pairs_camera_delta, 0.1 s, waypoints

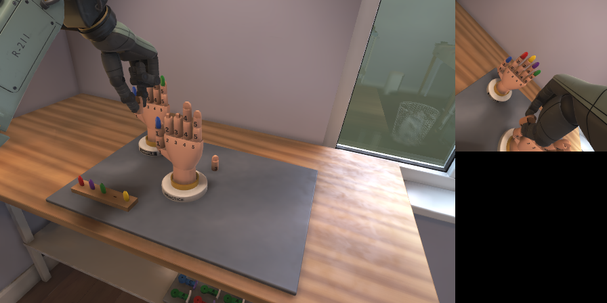R -193 -109 594, 11 88 46, 35 -47 81, 4, tips 19 39 148, 23 70 150, 8 54 75, -13 51 67. Base. Camera 1206, 6 -85 -52

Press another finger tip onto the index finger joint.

position x=+41 y=-11 z=-16 rotation rx=+0.8 ry=-11.5 rz=-7.0 grip=-4 thumb thumb_x=+3 thumb_y=+19 thumb_z=-7 index index_x=+2 index_y=-20 index_z=-8 middle middle_x=+0 middle_y=+0 middle_z=+0 ring ring_x=+0 ring_y=+0 ring_z=+0 | base forward=+0 left=+0 turn_left=+0.0
